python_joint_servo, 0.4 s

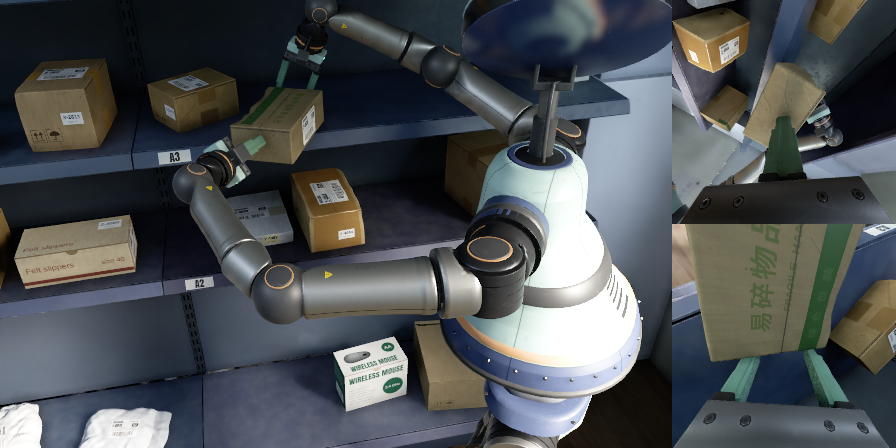R joints 111 19 -79 45 -100 95 -79, 645 -215 429, 41 -2 -91, 89 24 39, 56. L joints 86 34 -73 66 -25 57 55, 576 27 430, 9 -99 -11, 59 -4 81, 0. Torso joints 439. Camera -95 948 959, 40 -74 -54, -89 -46 -3
right.servo_j([1.931, 0.338, -1.387, 0.778, -1.745, 1.650, -1.384])
right.gripper.move(0.056)
left.servo_j([1.506, 0.587, -1.274, 1.152, -0.440, 0.990, 0.953])
left.gripper.move(0.000)
torso.move(0.439)

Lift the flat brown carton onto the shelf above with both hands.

right.servo_j([1.932, 0.470, -1.390, 0.744, -1.740, 1.639, -1.547])
left.servo_j([1.534, 0.318, -1.300, 0.991, -0.471, 0.910, 0.957])
